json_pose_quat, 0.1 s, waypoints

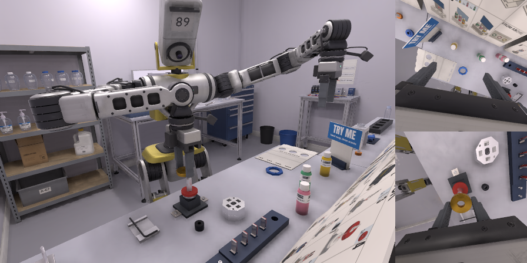R 368 -135 129, 0 0 -100, 100 6 0, 47. L 460 341 281, 0 0 -100, 34 -94 0, 110. Base. Camera 860 -354 394, -84 45 -28, 48 87 -4
{"right": {"position": [0.368, -0.135, 0.129], "rotation": [0.000, 0.685, 0.728, 0.000], "gripper": 0.047}, "left": {"position": [0.460, 0.341, 0.281], "rotation": [0.002, -0.985, -0.172, 0.000], "gripper": 0.110}, "base": [0.000, 0.000, 0.000]}

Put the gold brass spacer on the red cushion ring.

{"right": {"position": [0.367, -0.124, 0.095], "rotation": [0.001, 0.685, 0.729, 0.002], "gripper": 0.037}, "left": {"rotation": [-0.001, -0.986, -0.165, 0.001]}}
